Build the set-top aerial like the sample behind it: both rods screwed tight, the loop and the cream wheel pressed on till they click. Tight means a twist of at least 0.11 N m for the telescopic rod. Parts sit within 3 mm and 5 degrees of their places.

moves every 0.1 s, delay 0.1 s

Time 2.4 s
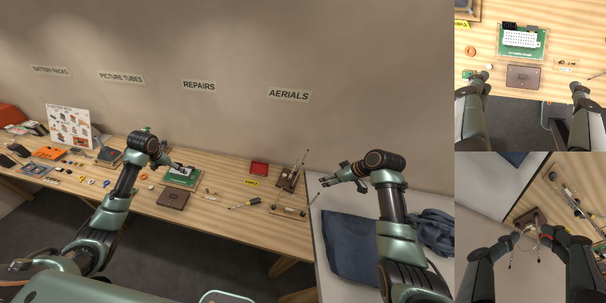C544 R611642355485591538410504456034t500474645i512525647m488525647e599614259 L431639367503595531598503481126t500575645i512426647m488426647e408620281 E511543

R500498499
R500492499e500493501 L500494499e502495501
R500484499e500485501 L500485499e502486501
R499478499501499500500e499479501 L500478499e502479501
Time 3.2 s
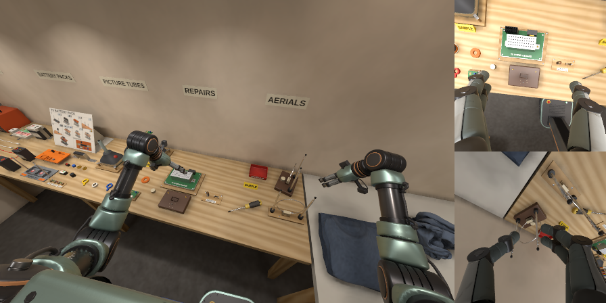C544 R611642355485591538410504456034t500474645i512525647m488525647e599614260 L431639367503595531598503481126t500575645i512426647m488426647e409620281 E511543

hold
hold
L499498498
R500499497
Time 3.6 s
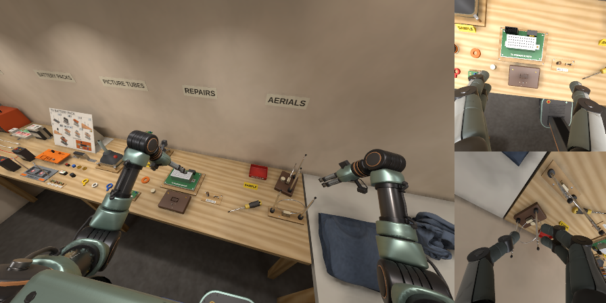C544 R611642355485591538410504456034t500474645i512525647m488525647e599614259 L431639367503595531598503481126t500575645i512426647m488426647e408620281 E511543

R503504494499497500500
R506511490498493500500
R509522483496489501500
R512532477495486500500
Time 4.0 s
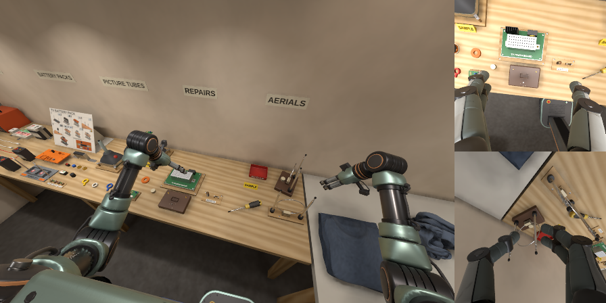C544 R613647351482592534414502448034t500474645i512525647m488525647e601614258 L431639367503595531598503481126t500575645i512426647m488426647e408620281 E511543

R513542472494483500500
R511548469494482499500
R505554468495485499500
R497555472498489499500
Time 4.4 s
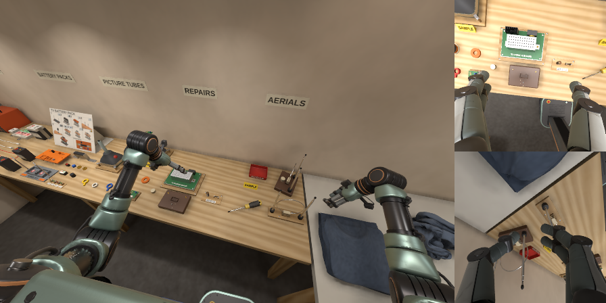C544 R617666339476595522429498430034t500474645i512525647m488525647e602616252 L431639367503595531598503481126t500575645i512426647m488426647e408620281 E511543

R487557477500495499500
R480553484502500499500
R478547491502502499500
R479540497502502499500
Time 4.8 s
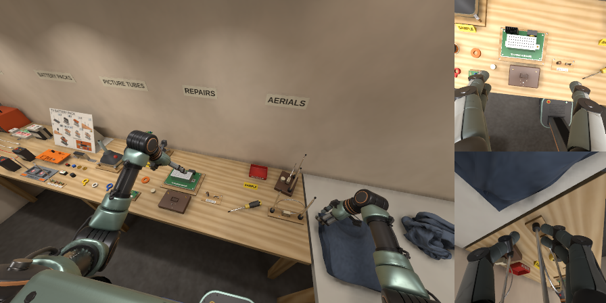C544 R611689332476595522431499427034t500474645i512525647m488525647e596623246 L431639367503595531598503481126t500575645i512426647m488426647e408620281 E511543

R483527503
R488516505
R494506504500501500500
R497501501
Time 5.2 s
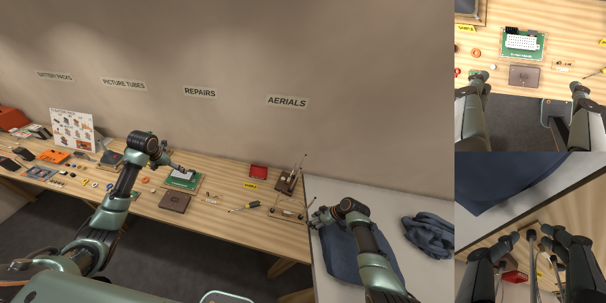C544 R606698334476594523430500428034t500474645i512525647m488525647e591625248 L431639367503595531598503481126t500575645i512426647m488426647e409620281 E511543

hold
hold
hold
hold
hold
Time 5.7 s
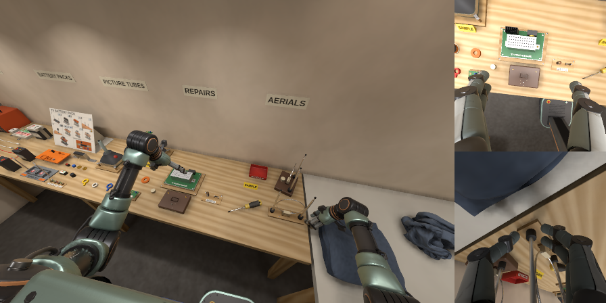C544 R605698334476594523430500429034t500474645i512525647m488525647e590625248 L431639367503595531598503481126t500575645i512426647m488426647e408620281 E511543

hold
R501498499
hold
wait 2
R495505505
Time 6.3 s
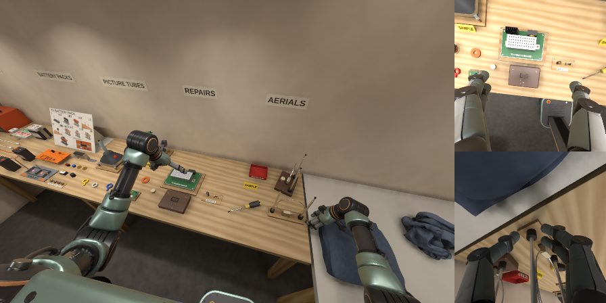C544 R606698334476594523430500429034t500474645i512525647m488525647e591625248 L431639367503595531598503481126t500575645i512426647m488426647e408620281 E511543

R490511510
R486514513
R486514513
R488511510
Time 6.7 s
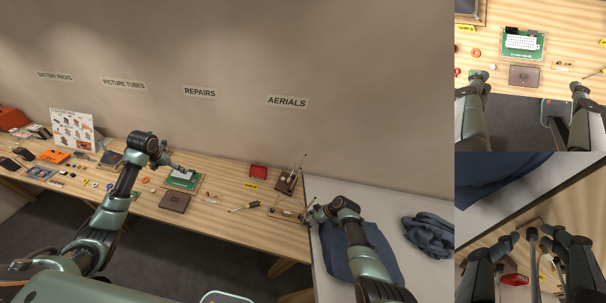C544 R601703339476594523430500429034t500474645i512525647m488525647e587624255 L431639367503595531598503481126t500575645i512426647m488426647e409620281 E511543

R492507506
R496503503
hold
hold
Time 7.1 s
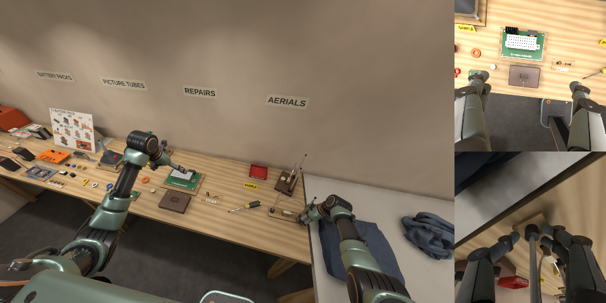C544 R599706341476594523430500429034t500474645i512525647m488525647e585623258 L431639367503595531598503481126t500575645i512426647m488426647e408620281 E511543

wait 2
R500499498t500508500i500492500m500492500
Rt500504499i500497499m500497499
Rt500517494i500487496m500487496
Rt500504500i500495500m500495500
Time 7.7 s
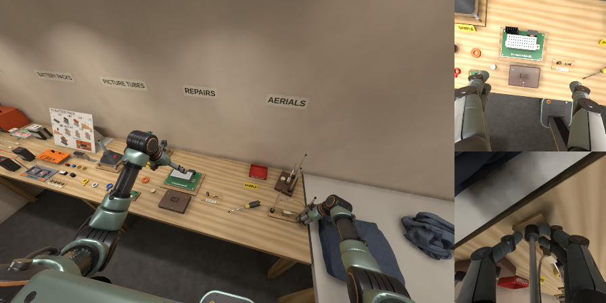C544 R599706341476594523430500429021t500481644i512519645m488519645e585623258 L431639367503595531598503481126t500575645i512426647m488426647e408620281 E511543

Ri500498501m500498501
R500497498t500507498i500495499m500494499
R500491498t500523488i500483492m500482492
R500484498t500533479i500474487m500474487
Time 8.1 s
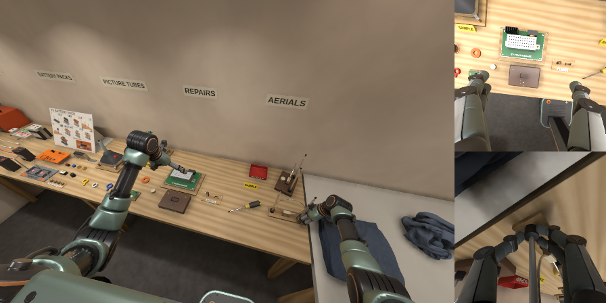C544 R599704341476594523430500429015t500484644i512516646m488517646e585623257 L431639367503595531598503481126t500575645i512426647m488426647e408620281 E511543

R500481494502503499500t500529482i500477489m500476488
R499482489503507497500t500530482i500475488m500475488
R498482479504513496500t500530482i500474487m500473487
R497480473506517495500t500531482i500473487
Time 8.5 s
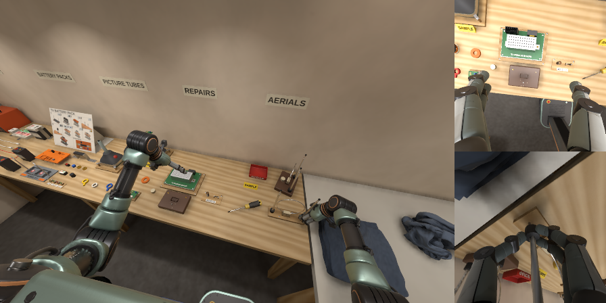C544 R599697337483594528423505436013t500486643i512516645m488516645e585628245 L431639367503595531598503481126t500575645i512426647m488426647e408620281 E511543

R495478464506517494500
R493475454504516495500
R491476450502514496500
R491480454500511498500
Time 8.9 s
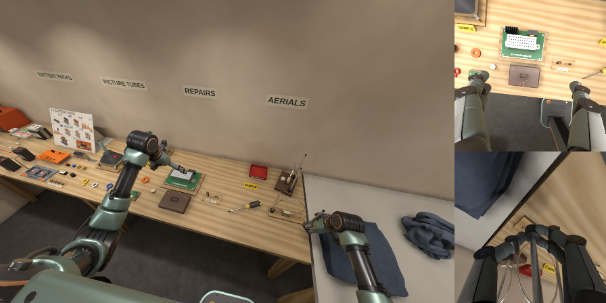C544 R596688320497593536412515456013t500486643i512516645m488516645e585631220 L431639367503595531598503481126t500575645i512426647m488426647e409620281 E511543

R492485464499507500500
R495490476499503500500t500530482
R497494487
hold
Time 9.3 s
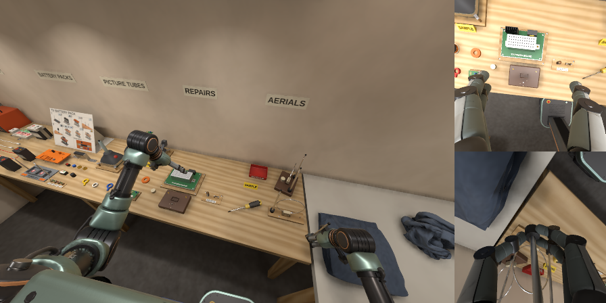C544 R594683309500594535409515461013t500486643i512516645m488516645e587629209 L431639367503595531598503481126t500575645i512426647m488426647e409620282 E511543

R499499498 L500499499
hold
hold
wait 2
R500499499500501500500t500529483 B501503505
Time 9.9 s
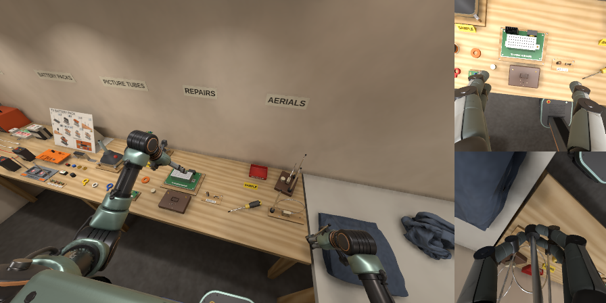C544 R594683309500594535409515461013t500486643i512516645m488516645e587629208 L431639367503595531598503481126t500575645i512426647m488426647e409620282 E511543

B502508515
R499499500500500500500 B503516527
B504523539
B505529549
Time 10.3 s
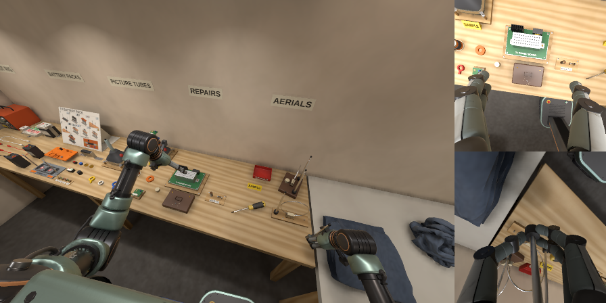C543 R593684309500594535409514462013t500486643i512516645m488516645e584629211 L430638367503595531598503481126t500575645i512426647m488426647e405620281 E511543

B506534559
B506539566
R499498498 B506542573
B506546579
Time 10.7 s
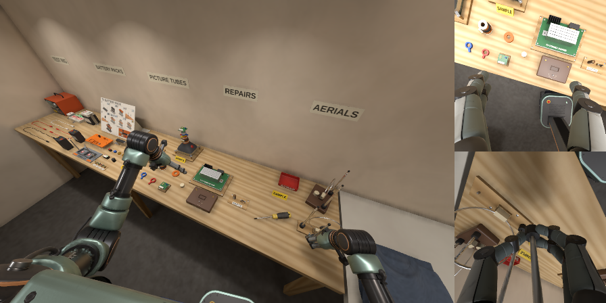C544 R594684308500594535409514461013t500486643i512516645m488516645e585628211 L431639367503595531598503481126t500575645i512426647m488426647e404620279 E511543

B507547581
B507548582
B507547583
B506546580
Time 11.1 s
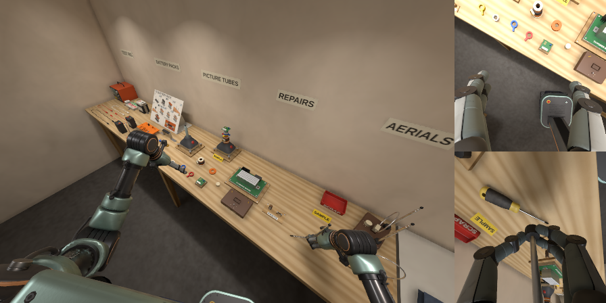C544 R594683308500594535409515461013t500486643i512516645m488516645e585628212 L431639367503595531598503481126t500575645i512426647m488426647e404620279 E511543

B506542573
B506540568
B506534560
B505529551
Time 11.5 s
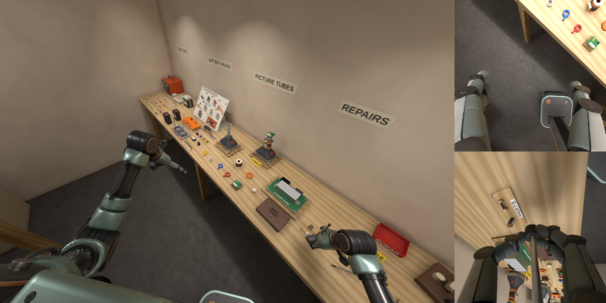C544 R594683308500594535409515462013t500486643i512516645m488516645e587628210 L431639367504595531598502481126t500575645i512426647m488426647e406620280 E511543

B504524542
B503517529
B502511519
hold
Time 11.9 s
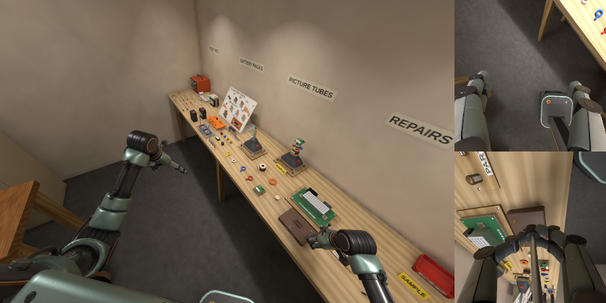C544 R594683308500594535409515462013t500486643i512516645m488516645e588628208 L431639367504595531598502481126t500575645i512426647m488426647e409620281 E511543

hold
hold
hold
hold
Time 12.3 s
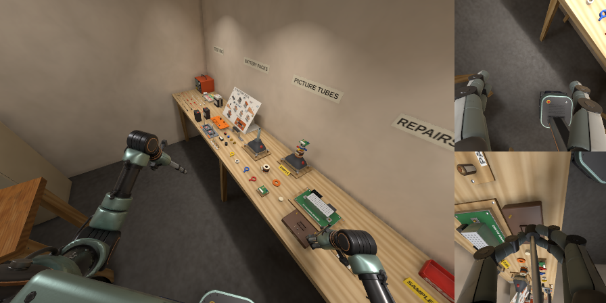C544 R594683309500594535409515461013t500486643i512516645m488516645e587629209 L431638367503595531598503481126t500575645i512426647m488426647e408620282 E511543

hold
hold
hold
hold
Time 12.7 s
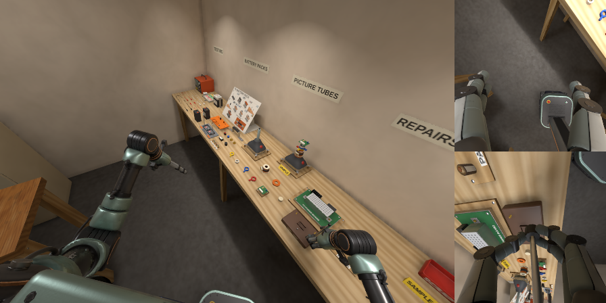C544 R594683308500594535409515461013t500486643i512516645m488516645e587629208 L431639367503595531598503481126t500575645i512426647m488426647e409620281 E511543

R506500506499493502500
R513501515498485503500
R522503524496477505500
R527506526494472507500
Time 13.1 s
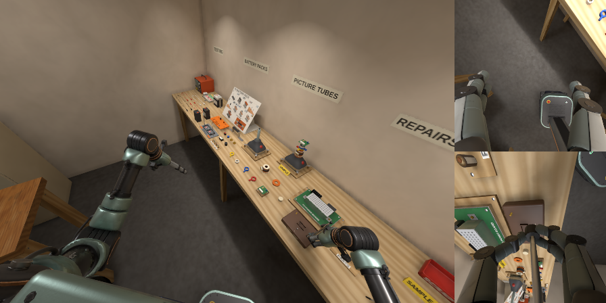C544 R597684313493594533415511449013t500486643i512516645m488516645e593627217 L431639367503595531598503481126t500575645i512426647m488426647e409620282 E511543

R528511521493474507500
R524515512493479505500
R515517505495487503500
R506516500498493501500
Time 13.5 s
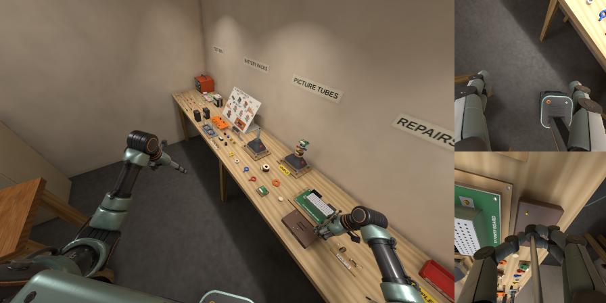C544 R607689320475595518436498423013t500486643i512516645m488516645e597624235 L431639367503595531598503481126t500575645i512426647m488426647e408620281 E511543

R501511498t500529484
hold
hold
hold
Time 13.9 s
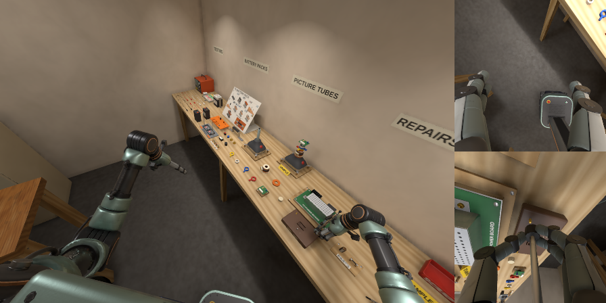C544 R608693320474595516439497421013t500486643i512516645m488516645e596625237 L431639367503595531598503481126t500575645i512426647m488426647e409620281 E511543

hold
Rt500528484i500474487m500474487
hold
hold
R500505499
